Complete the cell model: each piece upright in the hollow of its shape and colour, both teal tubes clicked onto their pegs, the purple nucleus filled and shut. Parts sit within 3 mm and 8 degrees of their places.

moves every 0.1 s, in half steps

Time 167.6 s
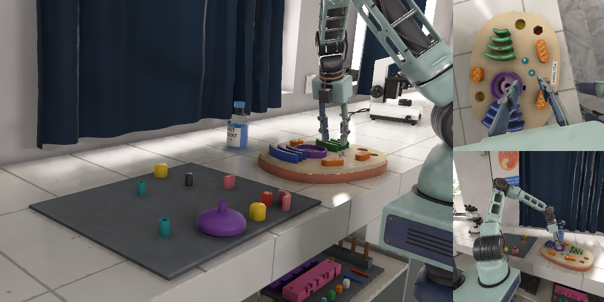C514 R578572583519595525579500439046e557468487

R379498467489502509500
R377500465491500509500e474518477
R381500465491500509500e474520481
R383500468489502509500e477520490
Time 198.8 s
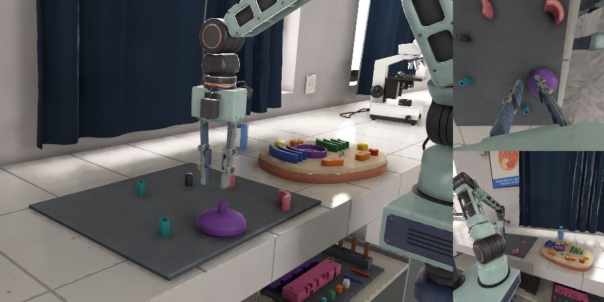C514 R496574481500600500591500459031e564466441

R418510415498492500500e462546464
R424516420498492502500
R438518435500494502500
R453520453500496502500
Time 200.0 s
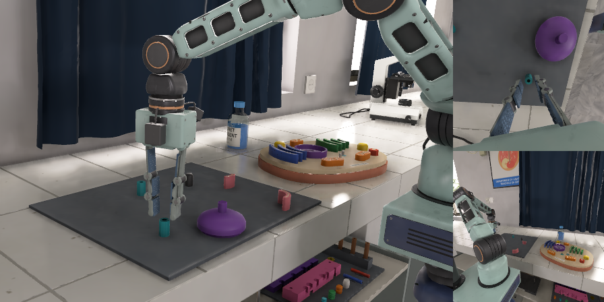C514 R475582460500600499594499465031e552480433

hold
hold
R500512500
R500524500
R500532500
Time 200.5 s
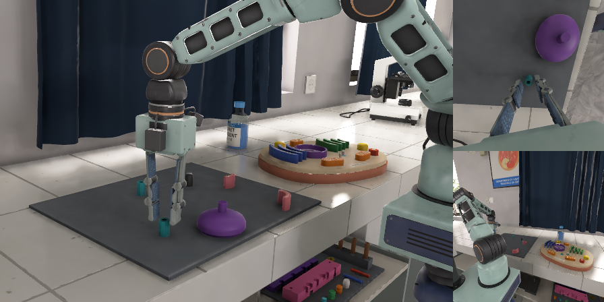C514 R475586460500600499594499465031e551481433

R500528500
R500520498
R500512498500500500469
R500504500
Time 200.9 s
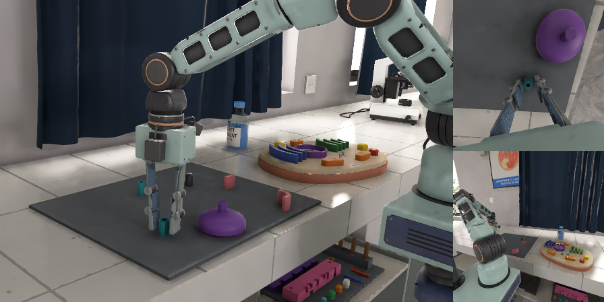C514 R476589460500600499594499465027e550482433

hold
hold
hold
hold
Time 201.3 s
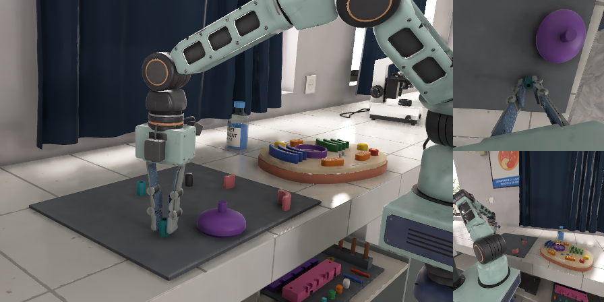C514 R475589460500600499594499465019e550482433

R500498500
R500488500
R502474502
R507456509e516482500
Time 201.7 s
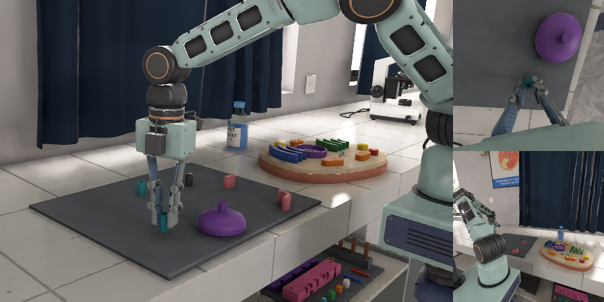C514 R476585460500600499594499465019e551481433

R516444520
R536438540
R554440562
R566452577
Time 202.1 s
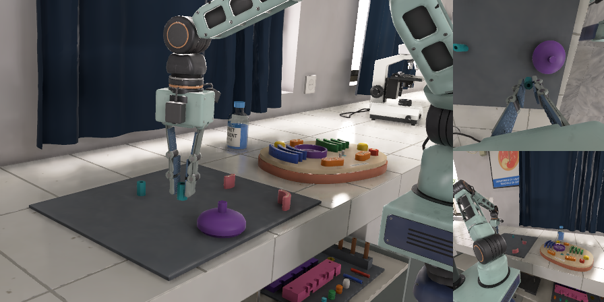C514 R485573470500600499594500466019e558472436

R573466588502498498500
R579478593e539460534
R581486593e535466534
R579492593e530468537
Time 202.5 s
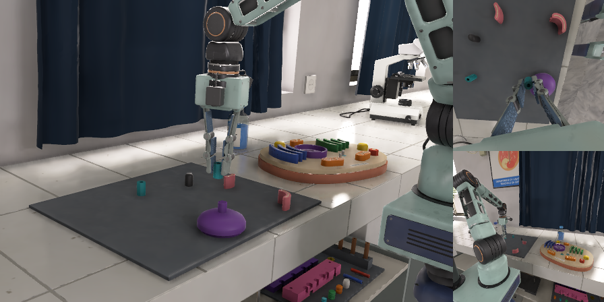C514 R502568490500600499594500467019e567462445

R581496595e528472541
R579498593500498500500e524476541
R581500593
R579500593
